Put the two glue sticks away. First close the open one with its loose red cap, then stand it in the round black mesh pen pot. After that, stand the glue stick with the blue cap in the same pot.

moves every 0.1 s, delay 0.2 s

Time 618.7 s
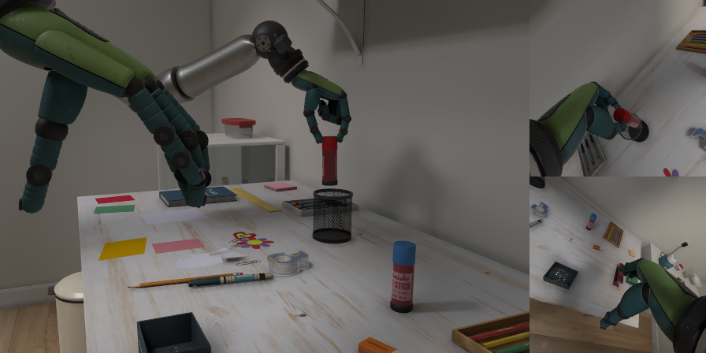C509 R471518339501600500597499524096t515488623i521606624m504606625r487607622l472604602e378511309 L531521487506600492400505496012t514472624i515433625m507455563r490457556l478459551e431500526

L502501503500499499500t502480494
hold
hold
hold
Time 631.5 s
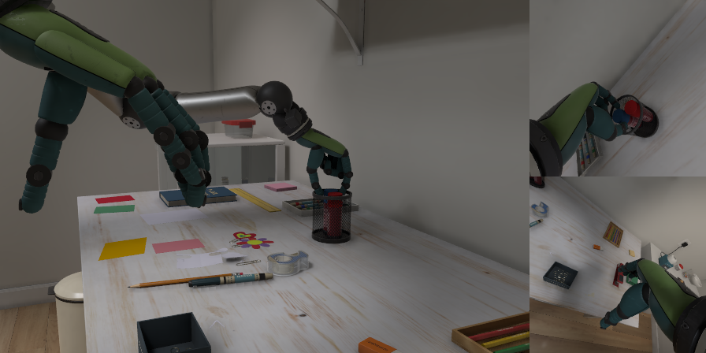C509 R471518339500600500597499524096t515488623i521606624m504606625r487607622l472604602e378511309 L533550494506599508401507488019t515476624i515429626m507455563r490458556l478459551e427507522

L501483500t500501500i500499500m500501505r500500503
L500480500t500506501i500494500m500502507r500501503l501502505
L498478500t500511501i500490500m500501507r500502507l500501503
L493474500t500509500m500500506l501502504
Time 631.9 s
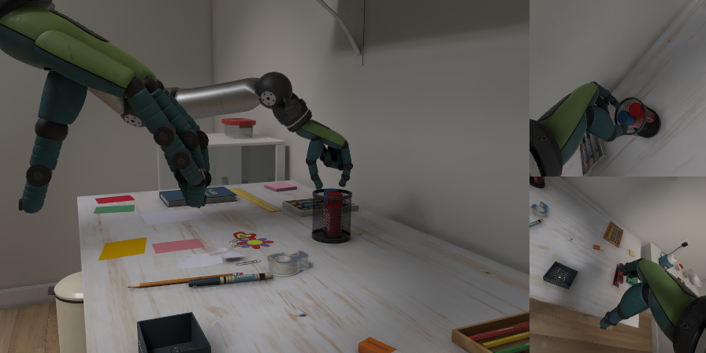C509 R471518339500600500597499524096t515488623i521606624m504606625r487607622l472604602e378511309 L533544494506599508401507488020t515478624i515429626m507456565r490458557l478459552e428506523

L486470499r500501504l501502503
L477473498r500500502l501501503
L470479498r500500502
L469486497m500500501e486496518
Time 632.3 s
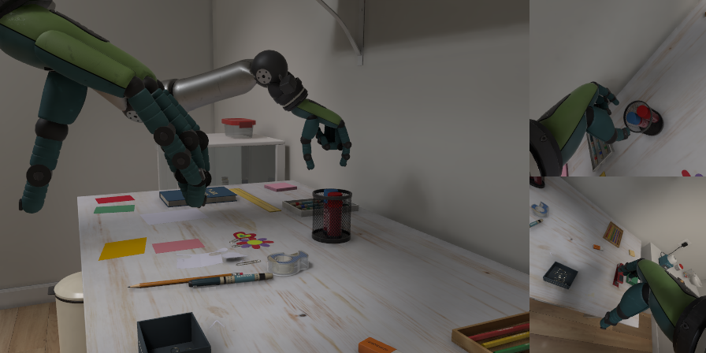C509 R471518339500600500597499524096t515488623i521606624m504606625r487607622l472604602e378511309 L530533494506599508401507488035t515487624i515419626m507457573r490460564l479461557e428504526

L473491497l500500501
L479495498
L485497499
L491499499
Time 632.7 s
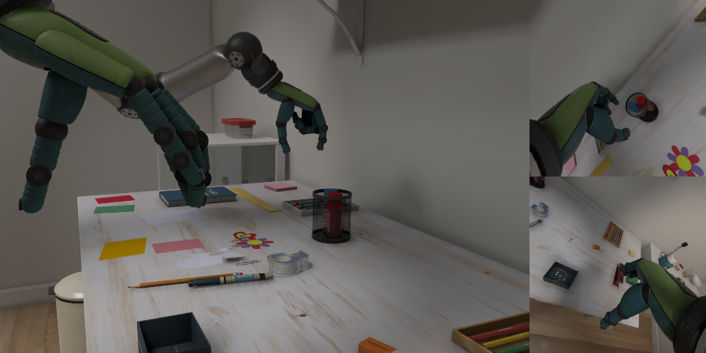C509 R471518339501600501597499524096t515488623i521606624m504606625r487607622l472604602e378511309 L517526493507599508401507488035t515488624i515419626m507457574r490460566l479461559e422502533

hold
L500500500
hold
hold
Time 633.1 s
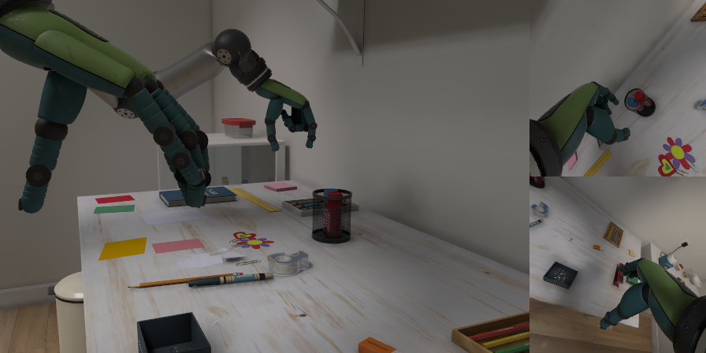C509 R471518339500600501597499524096t515488623i521606624m504606625r487607622l472604602e378511309 L513525492506599508401507488035t515488624i515419626m507457574r490460566l479462559e419502535

hold
hold
hold
hold
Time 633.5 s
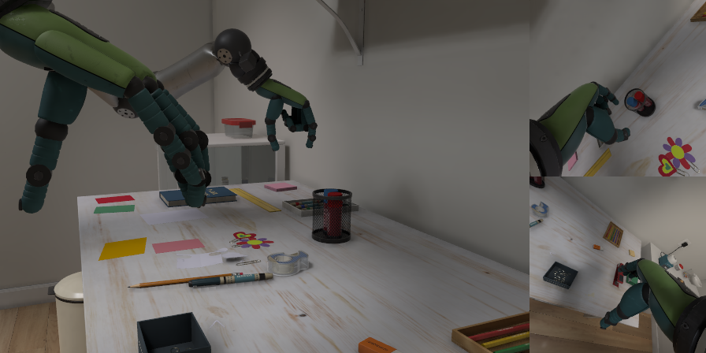C509 R471518339500600500597499524096t515488623i521606624m504606625r487607622l472604602e378511309 L513525492506599508401507488035t515488624i515419626m507457574r490460566l479462559e420502535

hold
hold
hold
hold
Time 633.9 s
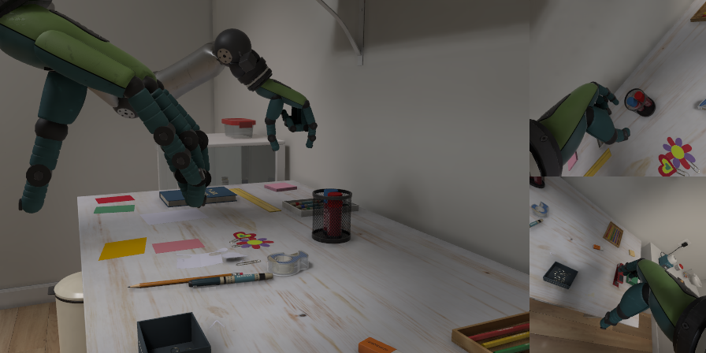C509 R471518339500600500597499524096t515488623i521606624m504606625r487607622l472604602e378511309 L513525492506599508401507488035t515488624i515419626m507457574r490460566l479462559e420502535

done
